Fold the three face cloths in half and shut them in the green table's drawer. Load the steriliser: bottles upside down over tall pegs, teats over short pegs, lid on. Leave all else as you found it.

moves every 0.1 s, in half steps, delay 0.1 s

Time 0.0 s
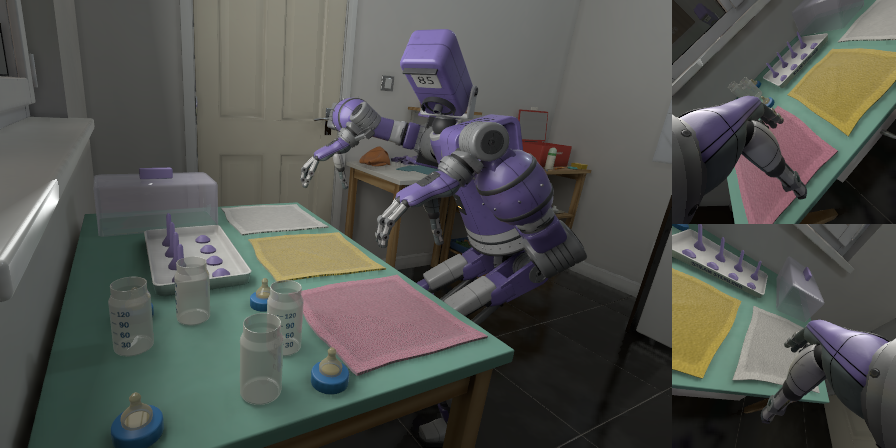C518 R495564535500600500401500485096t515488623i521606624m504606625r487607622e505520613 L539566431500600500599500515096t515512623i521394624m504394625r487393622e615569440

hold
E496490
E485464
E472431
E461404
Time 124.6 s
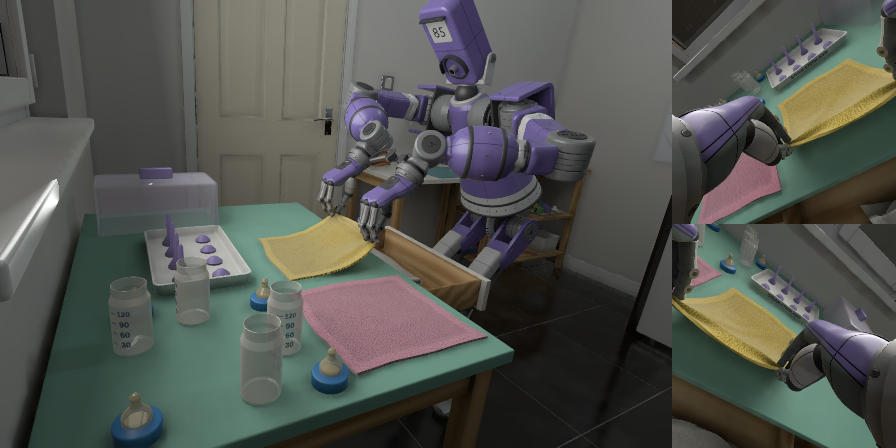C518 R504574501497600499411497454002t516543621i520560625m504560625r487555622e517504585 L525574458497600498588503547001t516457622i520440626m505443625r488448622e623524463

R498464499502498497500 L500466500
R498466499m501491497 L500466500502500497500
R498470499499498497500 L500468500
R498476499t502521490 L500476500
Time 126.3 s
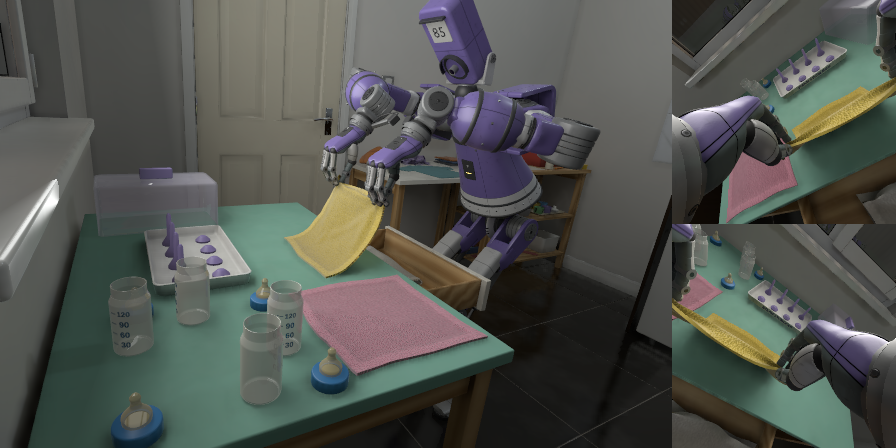C518 R505552502502600501412502453002t517543622i521560625m503559625r487554622e517493588 L527553459502600501588498547001t516457622i520440626m505443625r488448622e622517462

R522464514 L522464514502500497500e511482498
R527470517502500497500 L528468516502500497500
R530474517 L531472518502500497500
R533478519502500497500 L535478520502500497500
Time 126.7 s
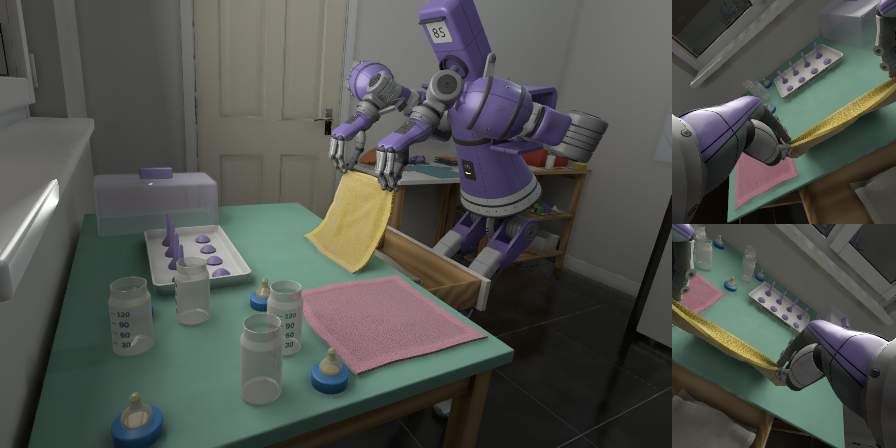C518 R510545505504600502412505453002t517543622i521560625m503559625r487554622e518488590 L533545462504600502588495547001t516457622i520440626m505443625r488448622e624513462

R538484522502500497500 L536484521502500497500r500501500
R540490523502500497500 L540490523502500497500
R538494522503500495500m501491496 L540494523503500495500
R540498523503500495500 L540498523503500495500
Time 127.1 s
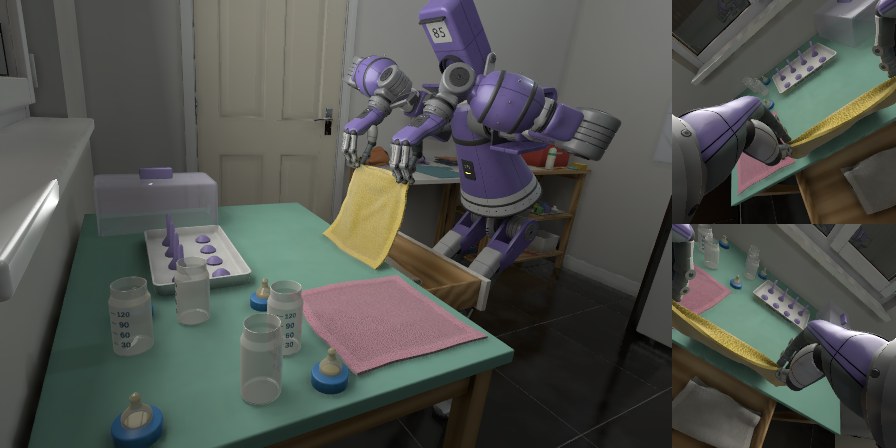C518 R518542510506600503412507453002t517543622i521560625m503559625r487554622e517484593 L541542467506600503588493547001t516457622i520440626m505443625r488448622e630512462

R542504524503500495500 L542504524503500495500
R542506524503500495500 L542506524503500495500
R542508524503500495500 L543508522503500492500
R543510522503500495500e501490506 L543510522503500492500
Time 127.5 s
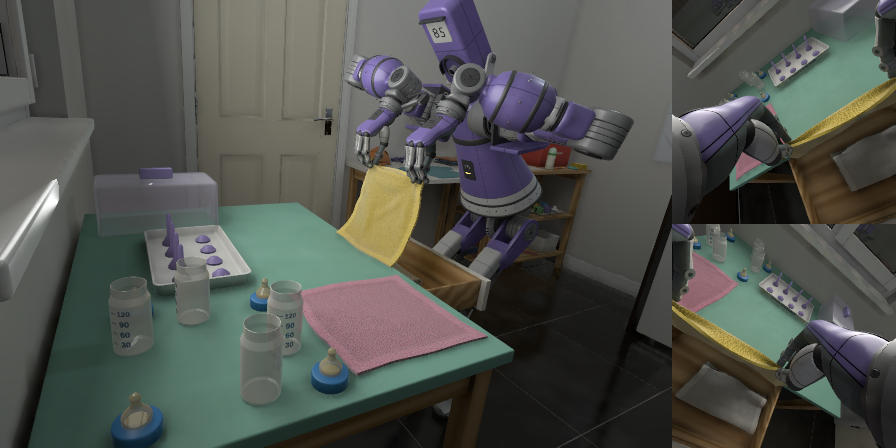C518 R528543515510599505412511453002t517543622i521560625m504559625r487554622e517483594 L550543472510599505587489547001t516457622i520440626m505443625r488449622e637511462

R540510523504500493500i499482493 L540510523503500495500m500509496
R540514523504500493500 L538512522503500495500
R540516523503500495500 L540516523503500495500
R538518519503500495500t502523489 L538520522503500495500
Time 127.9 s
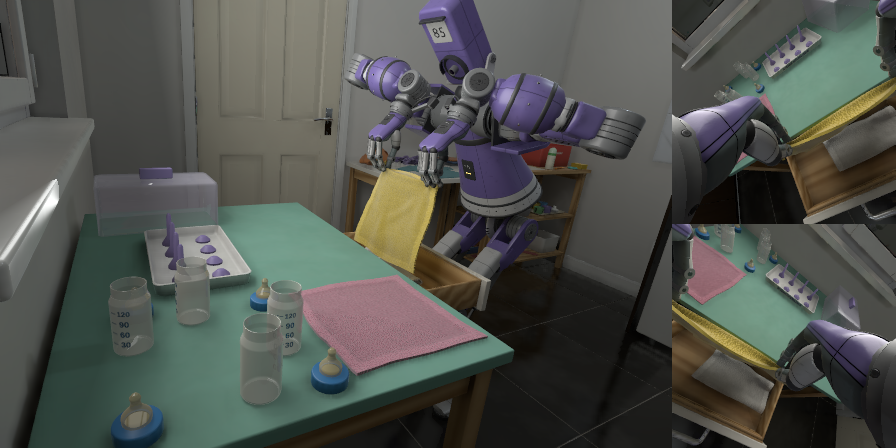C518 R537545520514599507413516454002t517542622i521559625m504559625r487554622e517482595 L559545477514599507587484547001t516458623i520440626m504444625r488449622e644510463

R538522519503500495500 L536522521503500495500i500520492
R533526519503500495500r500499500 L533524519503500495500
R530528517503500495500i499482493m501491496 L530528517503500495500
R526532514 L525532513t502475488
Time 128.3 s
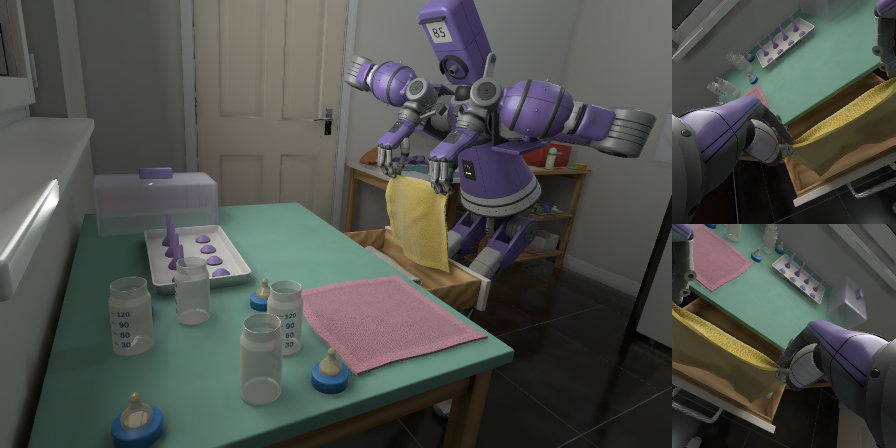C518 R545550524517598509413520454002t517542622i521559625m504559625r487553622e517484594 L567550482517598509586480547000t517458623i524441626m504444625r488449622e650510465

R521534511 L520534510501500498500
R515534507t502524488m500490496 L516534508
R510534506 L511534505t502474487
R507526504 L507526504
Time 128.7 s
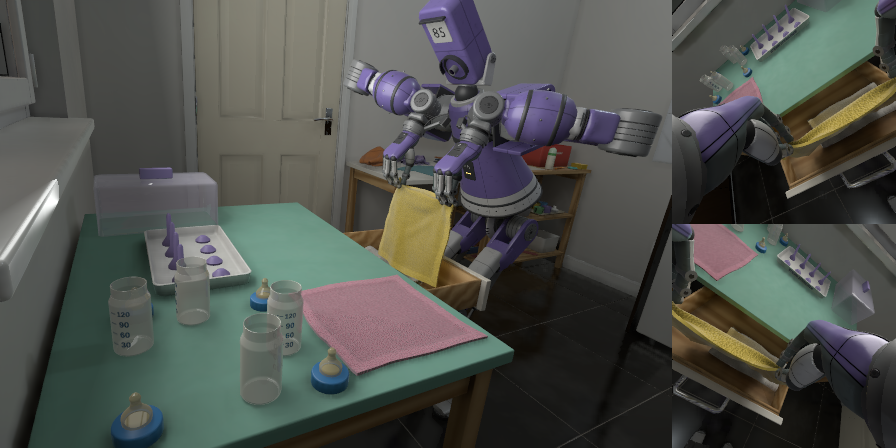C518 R549558527518598510414521454002t517542622i521559625m504558625r487553622e517487592 L571558484518598510586479546000t517458623i525441626m504444625r488449622e655510466

Ri499482493
hold
Rr500499500
Rt502525488i499481493
